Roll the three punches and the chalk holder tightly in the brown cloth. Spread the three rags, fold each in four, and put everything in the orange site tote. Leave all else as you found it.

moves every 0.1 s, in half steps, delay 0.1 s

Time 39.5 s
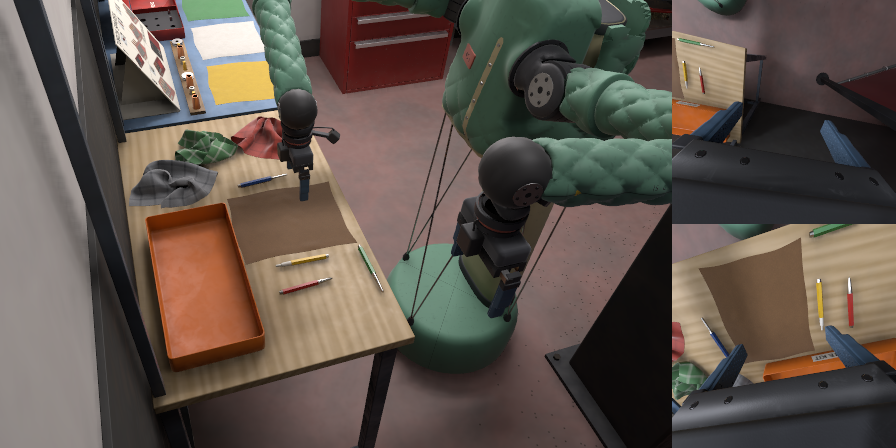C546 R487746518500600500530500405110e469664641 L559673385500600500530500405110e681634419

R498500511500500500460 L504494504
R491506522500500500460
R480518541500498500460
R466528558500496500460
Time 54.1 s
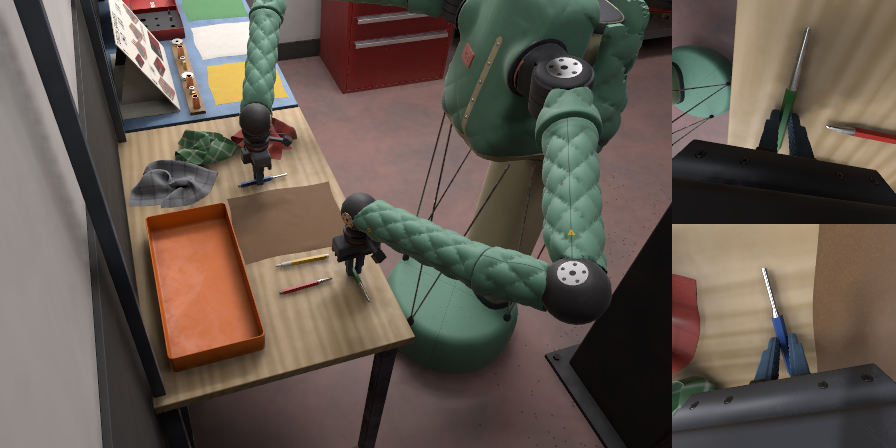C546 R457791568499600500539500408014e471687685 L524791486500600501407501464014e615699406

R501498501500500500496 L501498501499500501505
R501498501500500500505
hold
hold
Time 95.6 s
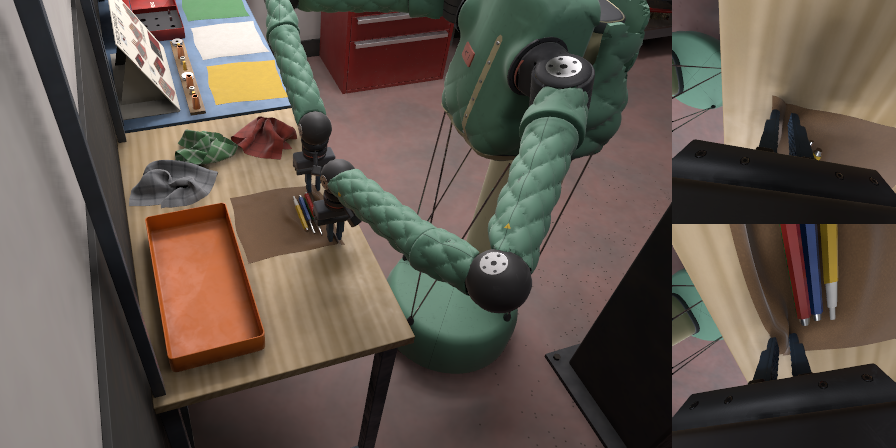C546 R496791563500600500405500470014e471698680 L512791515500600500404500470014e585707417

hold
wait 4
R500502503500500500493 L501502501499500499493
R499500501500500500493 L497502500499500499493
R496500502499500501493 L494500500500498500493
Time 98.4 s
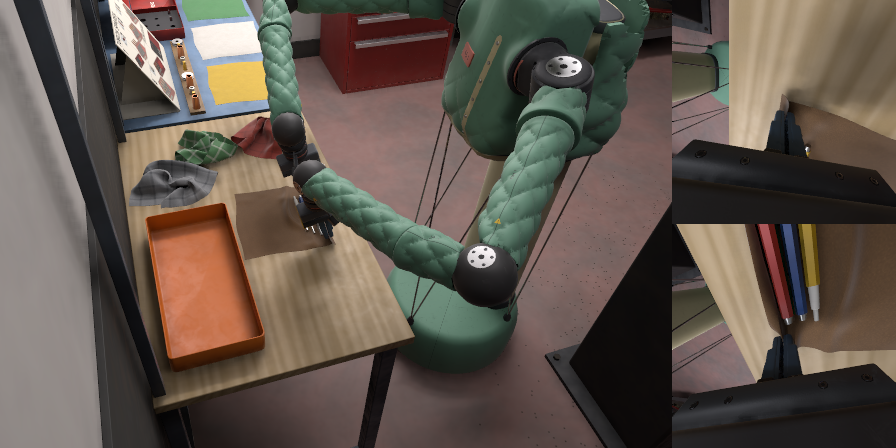C546 R492787561526596508408527471002e470699678 L508787514525597508408526471002e579706420

R492490500506500481500 L493488499505500480500
R494492500505500486500 L496490499503500484500
R497494503504500490500 L499494501504500490500
L500496500
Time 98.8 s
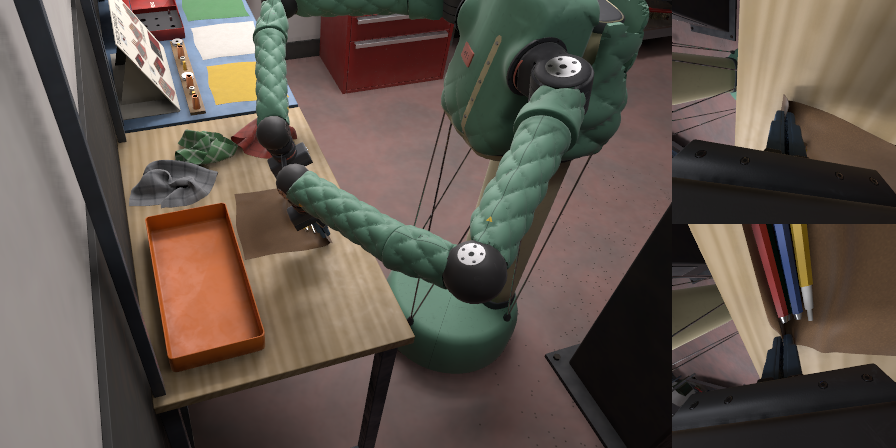C546 R490786561538592512413540472002e470701676 L506785513538592512413540472002e575707422

hold
hold
hold
hold
hold
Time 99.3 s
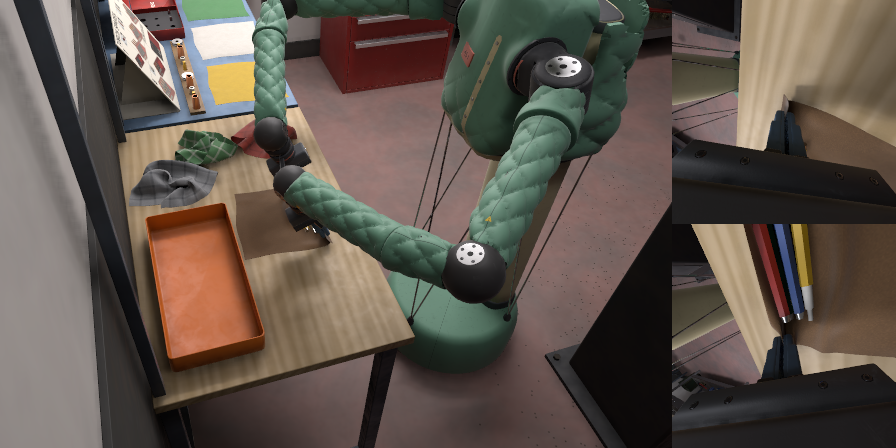C546 R490786561540591513413542473002e470701676 L506785513540591513413542472002e575707422

R500496503 L500496503500500497500e485498508
R499496501501500496500 L499496501501500496500
R496494502502500491500 L494494500502500491500
R494492500502500489500 L490494499502500489500
R491490498504500487500e497504479 L487494499502500486500
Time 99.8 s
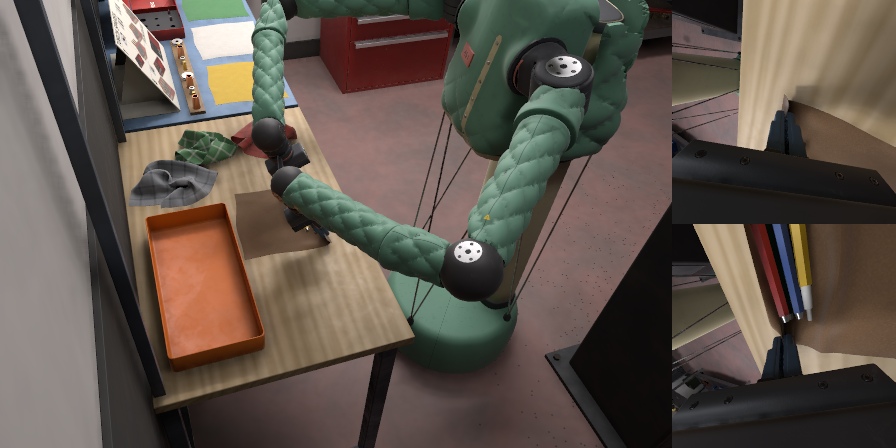C546 R490785561543589514415545473002e470702675 L505784513543589514415545473002e573706423

R490492499505500486500e497508473 L487494499503500484500
R490492499506500484500 L487494499506500484500
R491494498505500483500 L489494498505500486500
R491494498503500484500 L490496499505502486500
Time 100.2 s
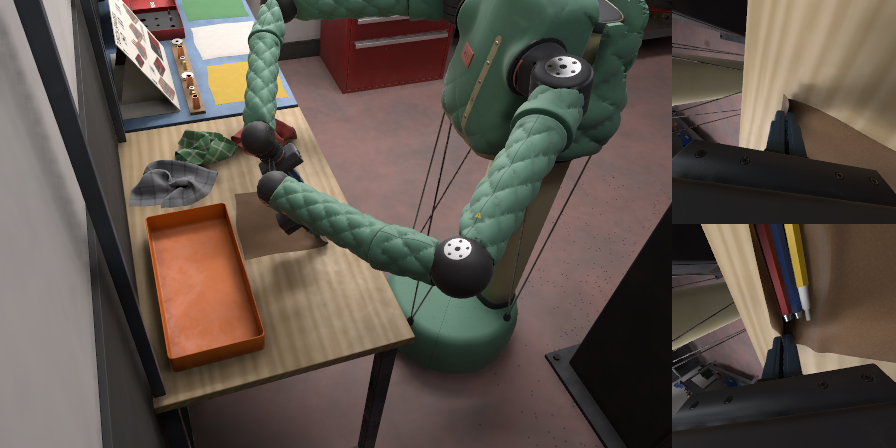C546 R487784560552584517420554475002e470703672 L502784512552584517420555474002e569708425

R490498499504500487500 L490498499505502486500
R490498499504500487500 L487500499502500486500
R490498499504498487500 L487500499504500487500
R490500499505500488500 L490500499504500487500
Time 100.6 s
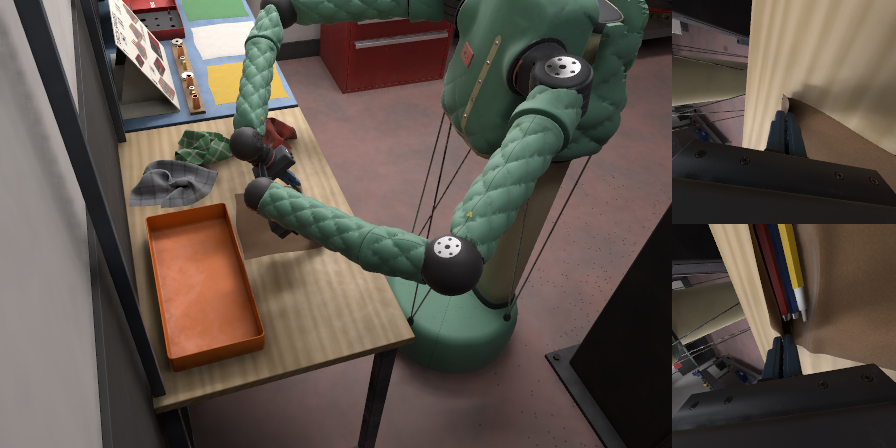C546 R485784559560577519426563477002e470706669 L499784511561577519426564477002e565709428

R492500500505500488500 L490500499502500489500
R494500500502500491500 L493500499502500491500
R499498501501500496500 L496498502501500496500
R501498501501500499500 L499496501500500497500
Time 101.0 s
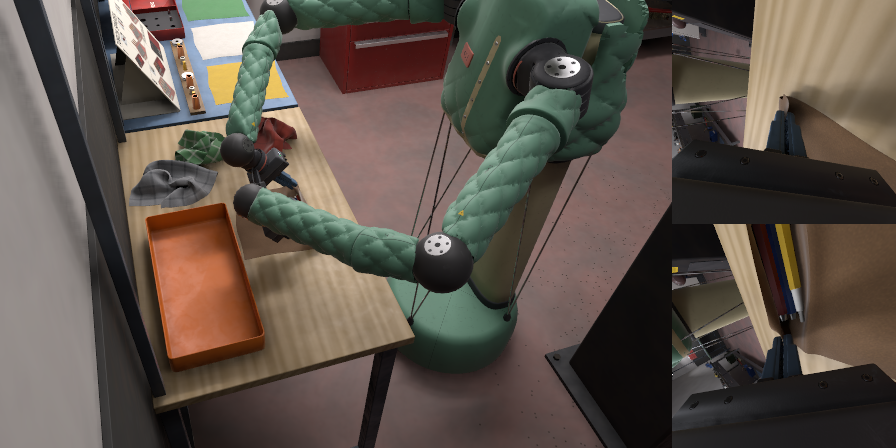C546 R483784559567572521432570478002e470708667 L497784511567571521432570478002e562711431

hold
R500498503
hold
L501498501
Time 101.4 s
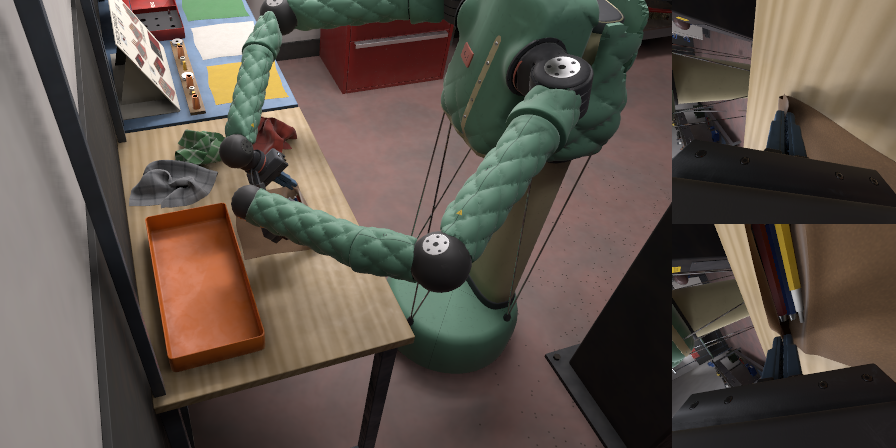C546 R483784559567571522432570479002e470708666 L497784510568571521433571478002e562712431

hold
R499498501 L499498501
R494500500 L496500502
R490500499 L492500500
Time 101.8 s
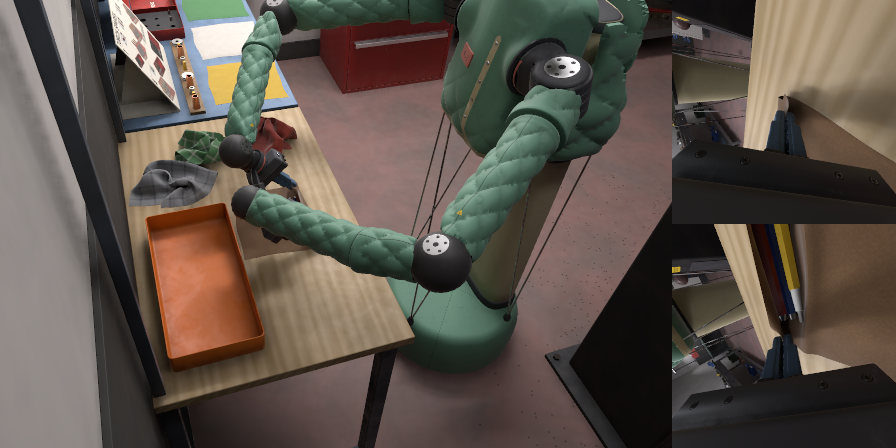C546 R483784559567571522432570479002e470708666 L496785510568571521433571478002e562712431

R489502498 L489502498501498501500e482502514
R490502499 L490500496
R494500500 L494500497
R497498500 L497498500
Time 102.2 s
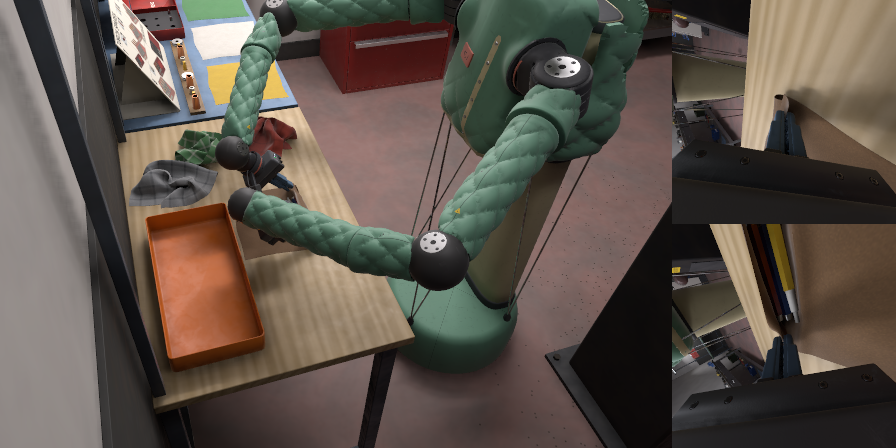C546 R480785558567571522432571479002e470709664 L494785510567571522433571478002e561711432

hold
hold
hold
hold
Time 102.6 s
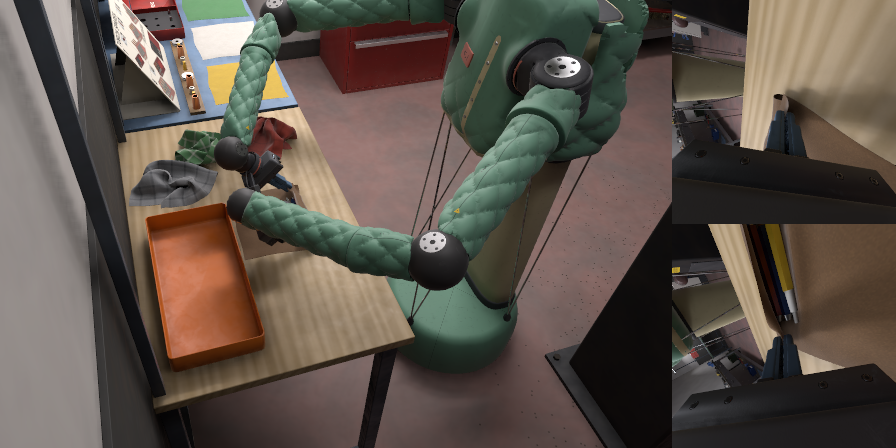C546 R480785557567571522432570479002e470709664 L494785509567571522433571478002e560711432

hold
hold
hold
hold
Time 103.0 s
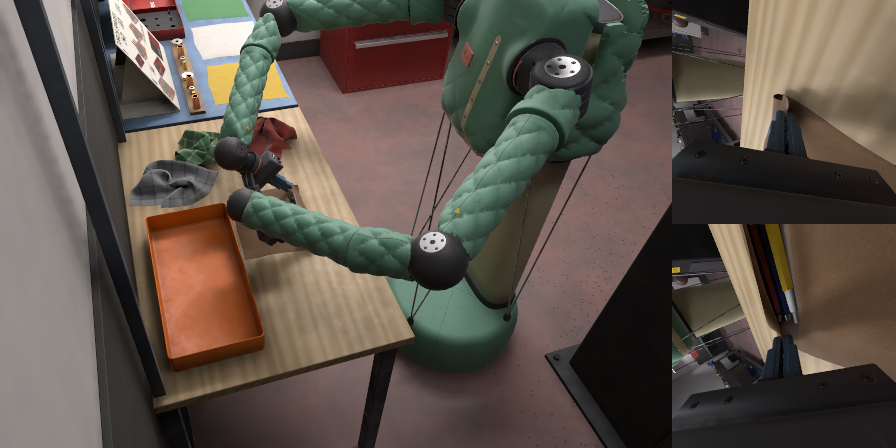C546 R480785557567571522432570479002e470709664 L494786509567571522433571478002e560711432

R509490505499500499540 L509490505500500500540
R516482509499500499540 L517482508500500500540
R520476510500500500540 L522476509500500500540
R519478509500500500540 L520478507500500500540
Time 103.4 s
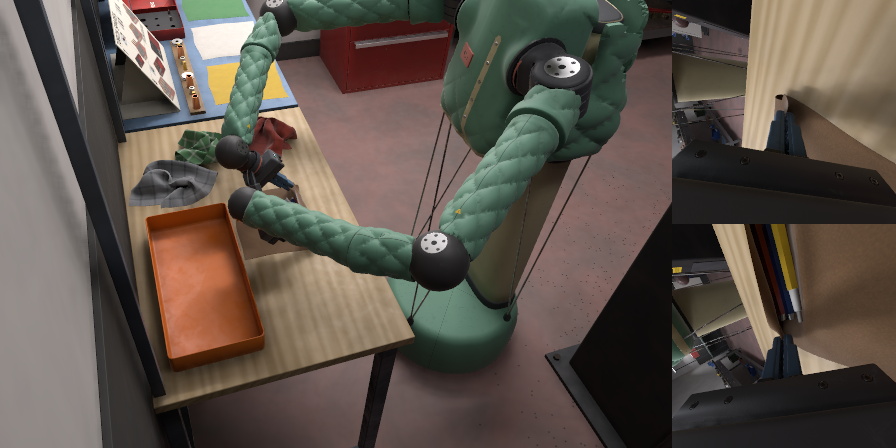C546 R481784558568571521433571478010e470708665 L495784510567571522433571479008e561711431

R513486506 L513484506500500500521
R506494503
hold
hold
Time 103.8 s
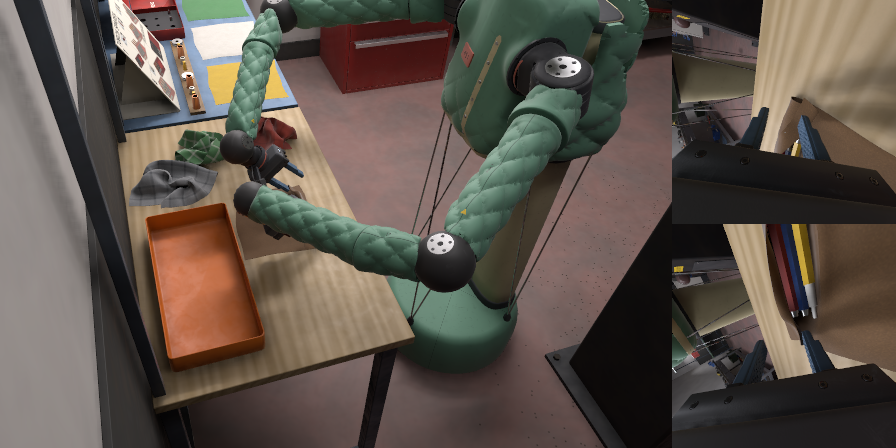C546 R484781559567571521433571478050e470707667 L498781511567571522432570479045e563710430

hold
hold
hold
hold
R499494501 L499496501
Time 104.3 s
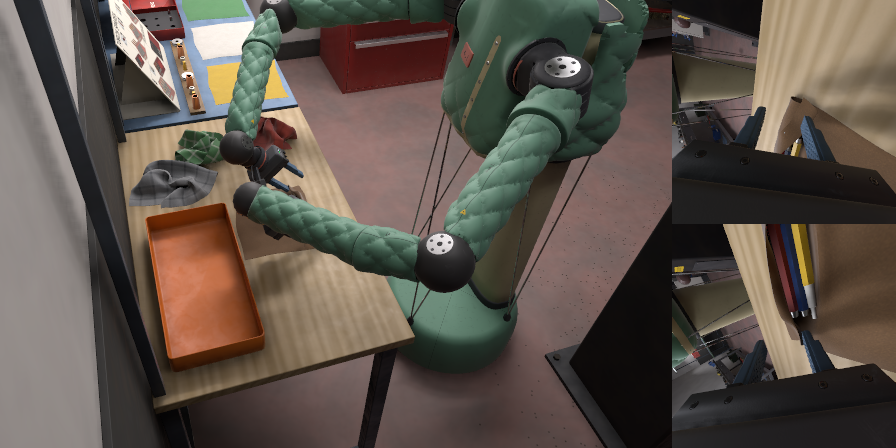C546 R484781559568571521433571478050e470707667 L498781511567571522433571479050e563710430

R494492500 L494492500
R490484499 L489484498
R486480498 L486480498
R487480496499500504500 L487480499499500504500
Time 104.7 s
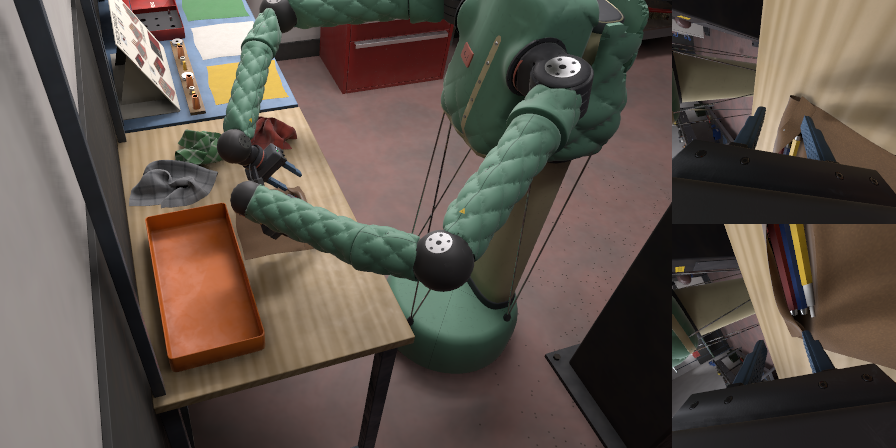C546 R482780558568571521433571478050e470707667 L496780510567571522433571479050e562709430

R493484496496500510500 L492484500496500510500
R504490498492500517500e497482500 L500490503494500519500
R513496498489500525500 L509496505493500526500
R518500498487502529500 L513500506493500532500
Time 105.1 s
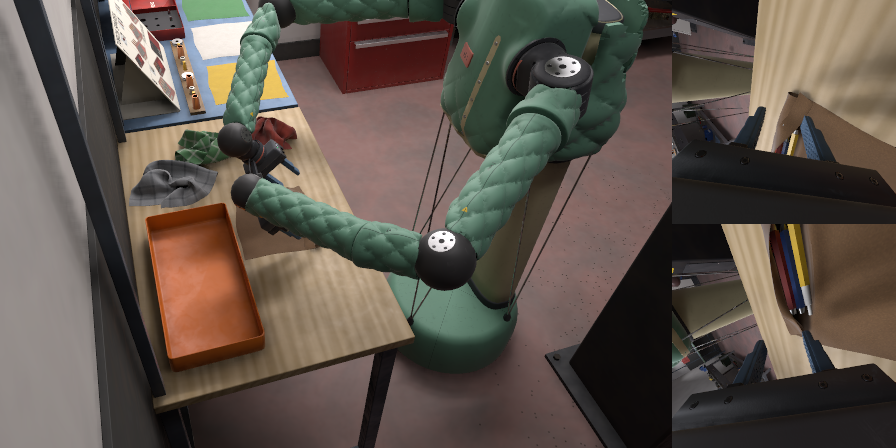C546 R481778557561577519427564476050e469703667 L494778510560577520426563477050e563707429

R518502498489502530500 L513502506493498532500e525490482
R517502499489502530500 L513502506493498532500
R518502498486500530500 L513502506492498533500
R517502499486500530500 L513502506492500533500
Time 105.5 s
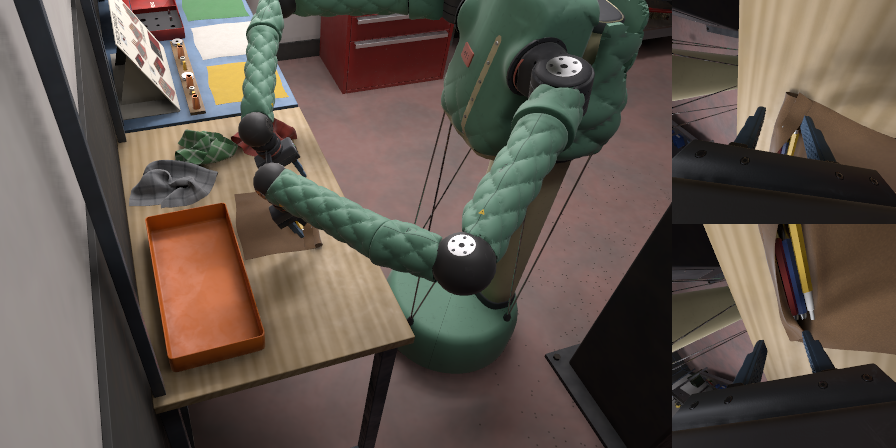C546 R484778556543590511415544472050e469698672 L497779511541590516414544473050e570704424

R517500499486502530500 L512502508492500530500
R518498498488502532500 L513500506492498530500
R518498498489500530500 L513500506492498533500
R515498498489500530500 L513500506492498533500
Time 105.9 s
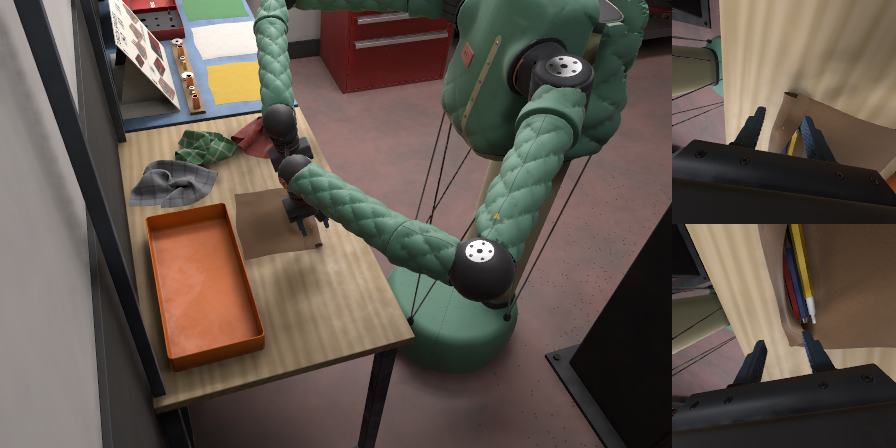C546 R488779555522598502407521470050e470695677 L499780512519598511407521470050e577703420

R515500498486502530500 L512500508492500533500e523500489
R515500498486502530500 L510500507493500532500e523498489
R515500498487500529500 L510500507493500532500
R511502497487500529500e498496496 L507502504493500532500
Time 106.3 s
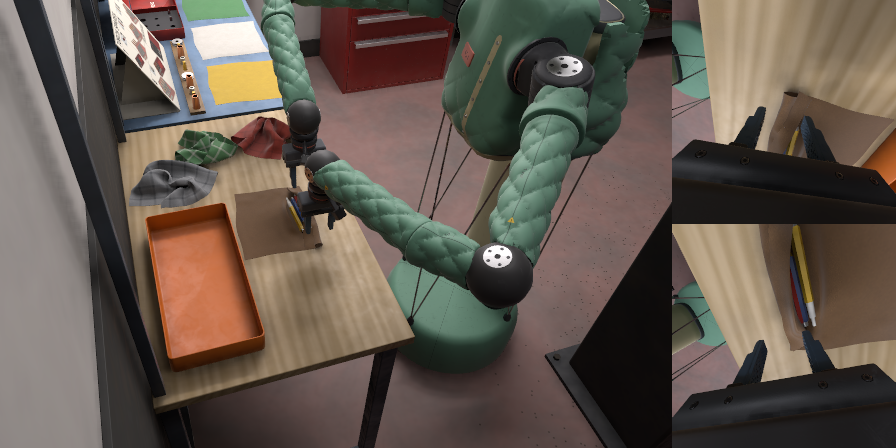C546 R491779554500600493405498470050e470692678 L502780512496600505405498470050e584702416

R507506495486500530500 L503506503492500533500
R505508494486500530500 L500508503492500533500
R504508493487498529500 L499508501493502532500
R505510494486498530500 L497508500495502533500
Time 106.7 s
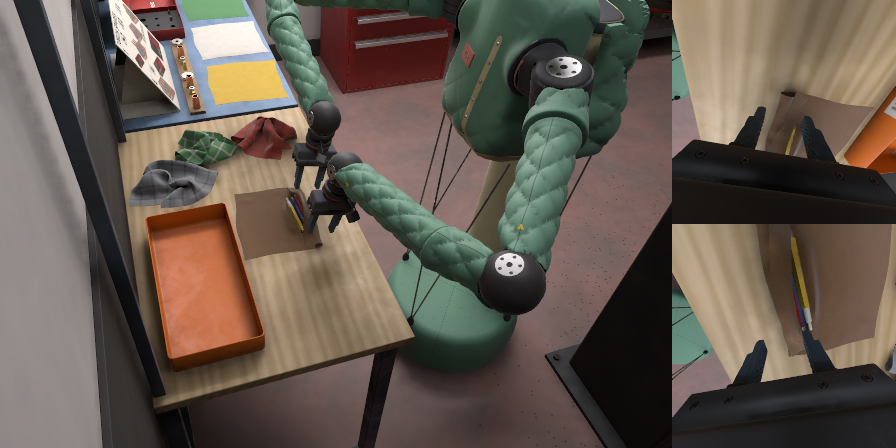C546 R492781553479596484408475471050e470692678 L502782513473596500408474471050e590704414

R504510496486498530500 L499508501495502533500
R504510496486498530500 L499506501493502532500
R503508494487498529500e501526484 L499506501493502532500e518522500
R504508493487500529500e499526486 L496506502495500530500
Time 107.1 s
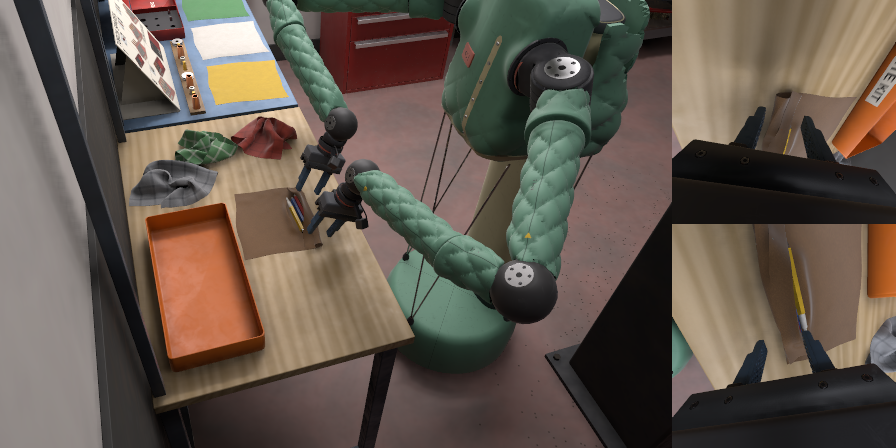C546 R493783551459587474416453473050e470697677 L501784512451587497416452474050e596709413

R500504492489500525500e501526487 L494504500496500526500
R490504493494500516500 L487504496495502517500
R481502494496500510500 L478502494
R476500494 L473498494499500504500
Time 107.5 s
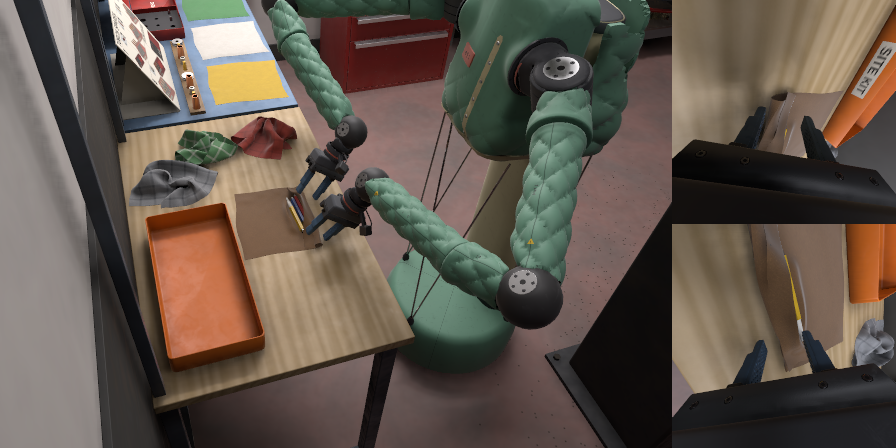C546 R491785549447579469424439476050e470701674 L499785512438579495424439476050e600713412

R474500496 L474498496
R480496495 L483496498
R489496498 L489496498
hold
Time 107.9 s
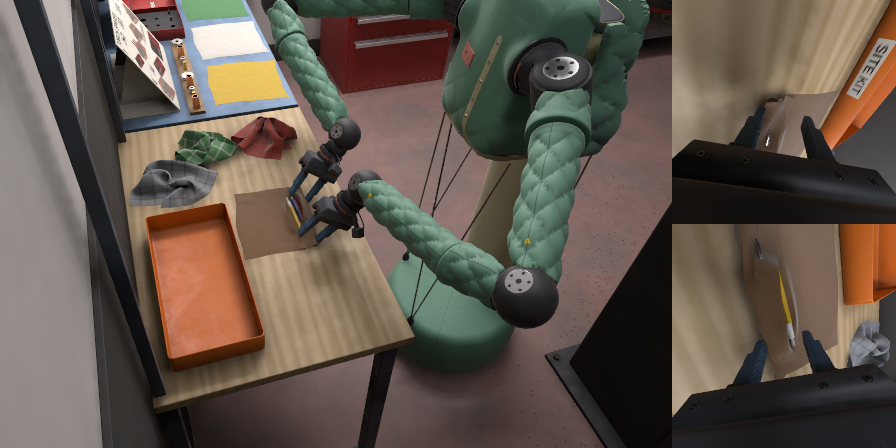C546 R487785548446578469425438476050e470701675 L494785510437578494425438476050e598713413

hold
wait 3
L503496503
R501496501499498499500 L507496504
L513494506
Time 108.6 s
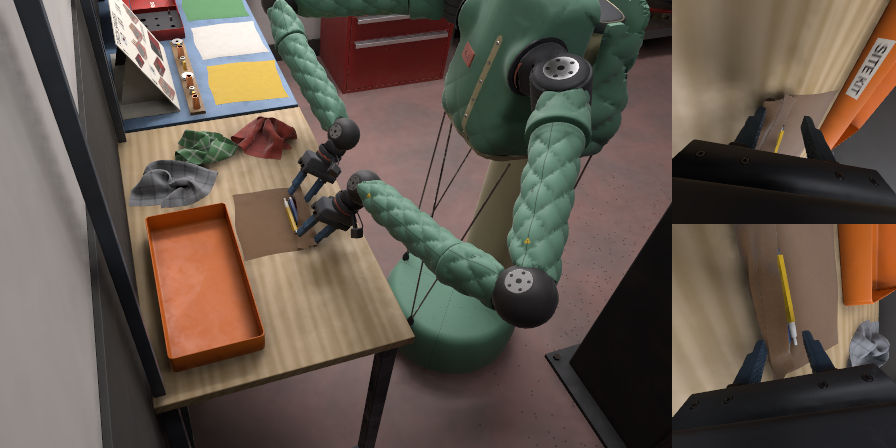C546 R486785548446578469425438476050e470701675 L494785510437578494425438476050e598713413

R500496503497498500500e500494500 L518492510501502499500
R501494501497498500500e499492501 L516490515506504500500
R501492501496496499500e502500510 L514490518509508502500
R500492500496496499500e501500514 L514488520510510504500
